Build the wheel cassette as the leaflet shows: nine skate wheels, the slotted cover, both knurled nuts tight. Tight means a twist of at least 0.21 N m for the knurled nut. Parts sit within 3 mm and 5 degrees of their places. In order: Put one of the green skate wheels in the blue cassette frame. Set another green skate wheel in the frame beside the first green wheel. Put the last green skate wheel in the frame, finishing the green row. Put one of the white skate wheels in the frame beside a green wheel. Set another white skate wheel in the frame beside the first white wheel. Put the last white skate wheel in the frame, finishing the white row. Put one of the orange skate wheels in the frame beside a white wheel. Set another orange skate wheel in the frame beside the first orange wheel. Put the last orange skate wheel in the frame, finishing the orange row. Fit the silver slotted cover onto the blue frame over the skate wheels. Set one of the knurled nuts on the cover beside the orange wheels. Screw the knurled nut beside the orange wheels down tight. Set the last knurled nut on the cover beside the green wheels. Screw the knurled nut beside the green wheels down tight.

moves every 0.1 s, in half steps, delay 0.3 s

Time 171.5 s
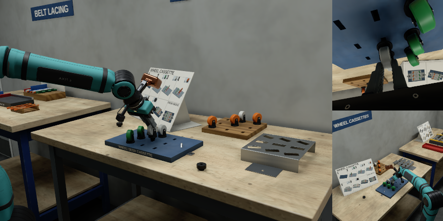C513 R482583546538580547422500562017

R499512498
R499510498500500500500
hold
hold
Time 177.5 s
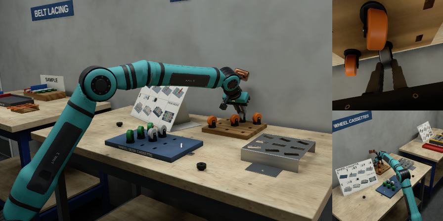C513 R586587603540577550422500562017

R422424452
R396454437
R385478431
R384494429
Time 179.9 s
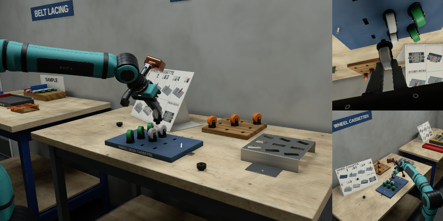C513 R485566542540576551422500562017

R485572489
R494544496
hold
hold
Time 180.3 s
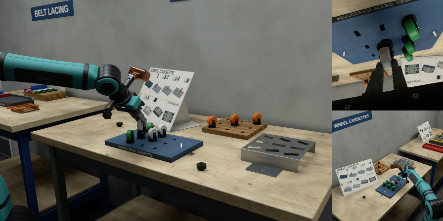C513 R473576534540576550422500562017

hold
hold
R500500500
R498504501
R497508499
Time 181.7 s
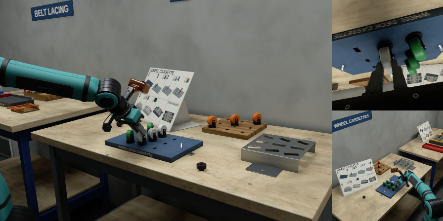C513 R472586534540577550422500562017

R499498498500500500523
hold
hold
hold
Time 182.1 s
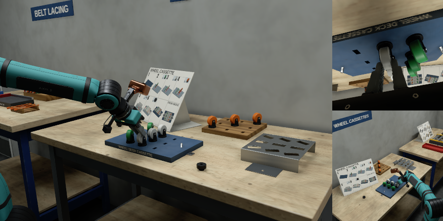C513 R472587534540577550422500562017

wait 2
R497476497
R497450499
R512422508500506500500
R533416523500510500500
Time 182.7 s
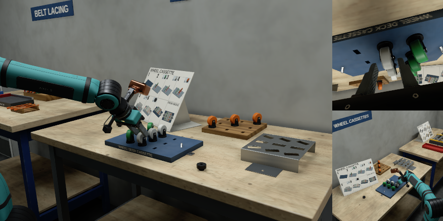C513 R472587534540577550422500562040

R564438544501516502500
R589468561501516502500
R603492573499518503500
R609500577498518501500
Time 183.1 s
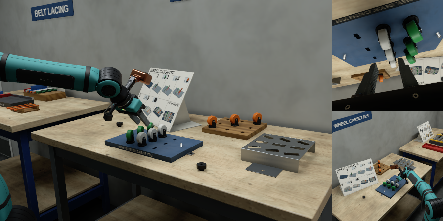C513 R475576536542577548424500565040

R607500579500518500500
R606500577500518500500
R606500575500518500500
R606502576499518498500
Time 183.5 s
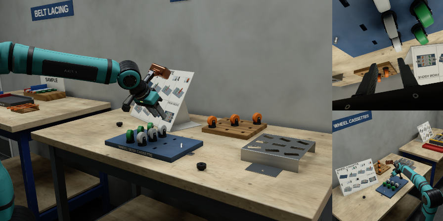C513 R493574548545578543431499573040

R606502577499516498500
R606500578500516500500
R606500577500518500500
R606502576500518500500
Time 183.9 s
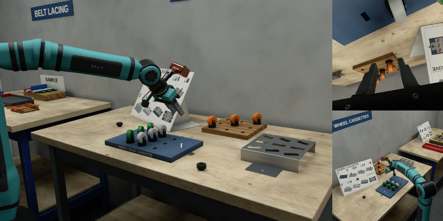C513 R511574561549579538439500580040

R603510572500518500500
R597520566500516500500
R577528550500514500500
R554532533499510499500
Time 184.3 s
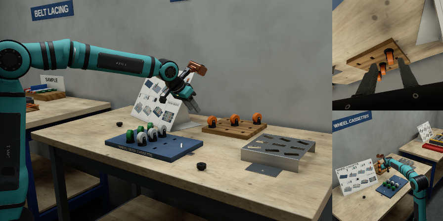C513 R530575575552579532448500585040

R528522517
hold
R501500501501500499500
hold
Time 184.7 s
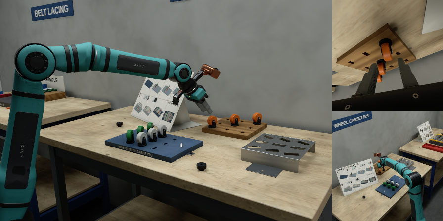C513 R543580583554580527455500589040

hold
R509512502
R516524506
R523534510500502500500
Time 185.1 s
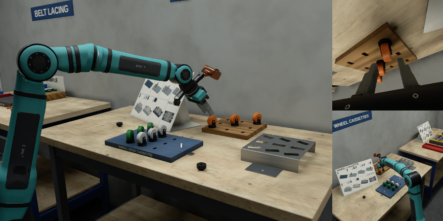C513 R544581584554579527455500589040

R520532510
R513520506
hold
hold
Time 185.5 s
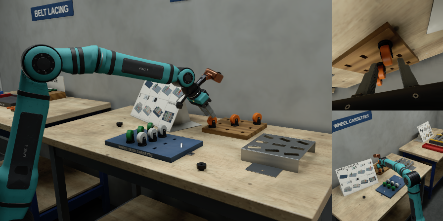C513 R547585585554579527456500590040

R498496499500500500460
hold
hold
hold
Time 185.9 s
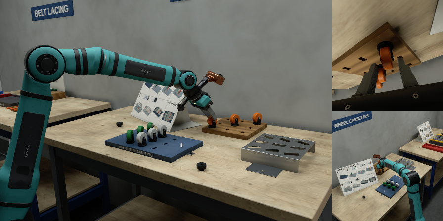C513 R548587585555579527456500590039

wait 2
R497474500
R497448500
R493414496
R485398487
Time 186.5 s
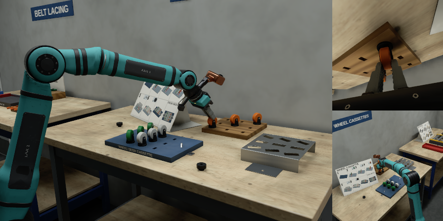C513 R548587585554579527456500590017

R464402468
R440422447
R417450431
R405476420
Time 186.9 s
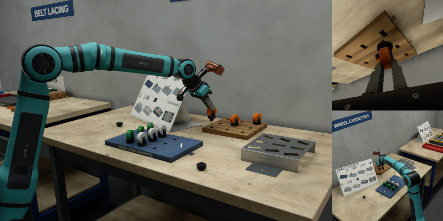C513 R547574585554580527456500590017

R402492417
R402498414
R401500413
R400500414
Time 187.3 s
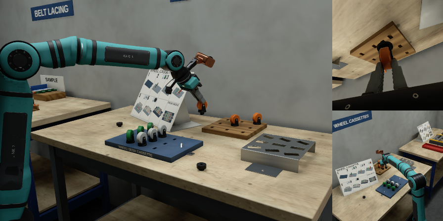C513 R534566573555579527456500590017

R401508416
R407520421
R427550438
R449574458
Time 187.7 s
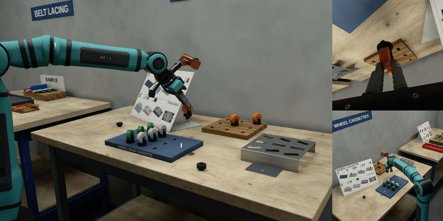C513 R517566558555579527456500590017

R474580478
R488566489
R494538498500498500500
hold
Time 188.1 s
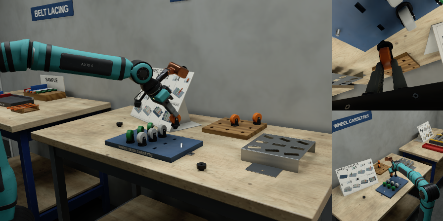C513 R505575548555579527456500590017

R497502500
R499498499
hold
hold
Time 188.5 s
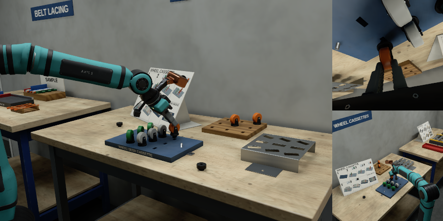C513 R504583548554579527455500589017

R500500500
R500504500
R500508500
R497510500
R497510500
R497512500
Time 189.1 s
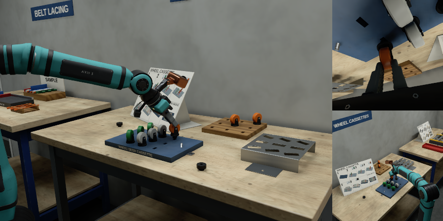C513 R505583548554579527455500589017

R499512499
R499512499
R499510499
R499508499
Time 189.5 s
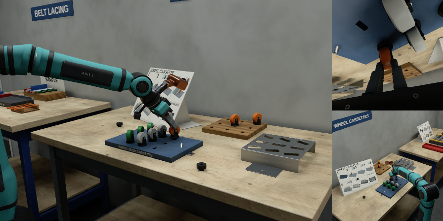C513 R504586548554579527455500589017

hold
hold
R499500499500500500523
hold
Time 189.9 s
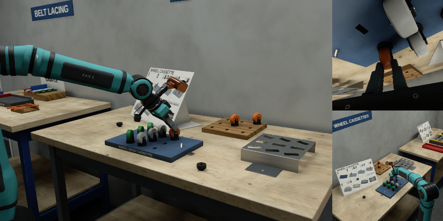C513 R504587548554579528455500589017

hold
hold
hold
hold
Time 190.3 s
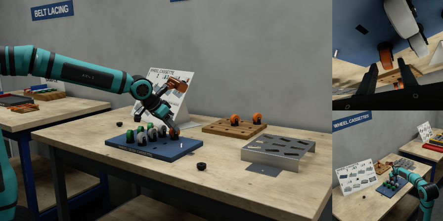C513 R505588548554579528455500589040

R497474500
R497448500
R513422509
R534414522
R568438541
R592468556
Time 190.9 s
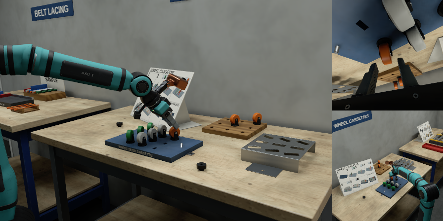C513 R504583548554579528455500589040

R610494563
R614500567
R614500567501502499500
R613500568
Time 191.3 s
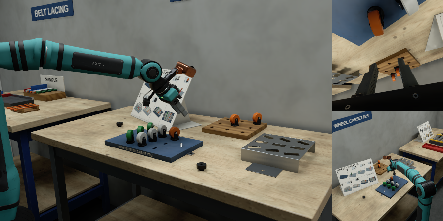C513 R516574555554580527455500589040

R613502568
R614502568
R614500567
R612502566
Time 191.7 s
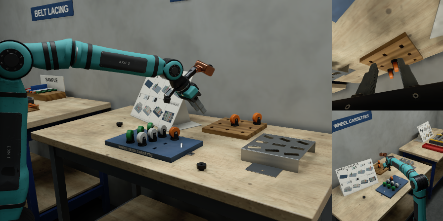C513 R536574566554580527456500590040

R608510565
R600520558
R580528546
R557532532
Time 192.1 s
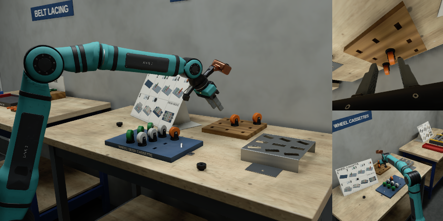C513 R556575578554580527456500590040

R531522516
hold
hold
hold
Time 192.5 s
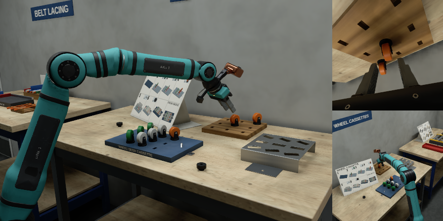C513 R570580586554580527456500590040

hold
R506510505500500497500
R513522509
R521532513
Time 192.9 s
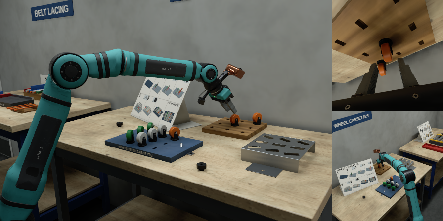C513 R570581586555579527456500590040

R521532513
R513520509
hold
R500498500
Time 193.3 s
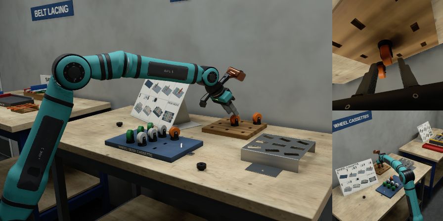C513 R573585588555579527456500590040

R498496499501500498460
hold
hold
hold
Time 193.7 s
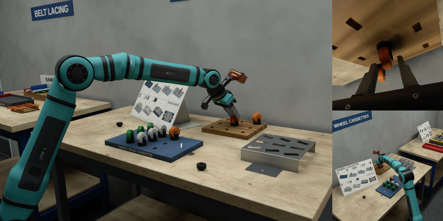C513 R575587589556579527456500590040

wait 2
R497474500
R496446499
R491412495
R481394488
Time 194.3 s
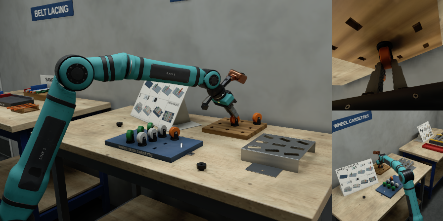C513 R575587589556578528456500590017

R456402472
R428422452
R403454435
R392476429
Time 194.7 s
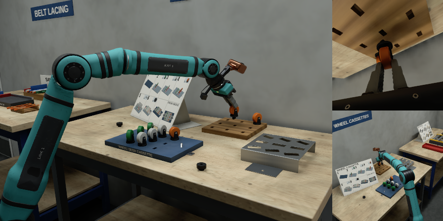C513 R573573588556578527456500590017

R388494427
R388500427
R387500426
R387498426
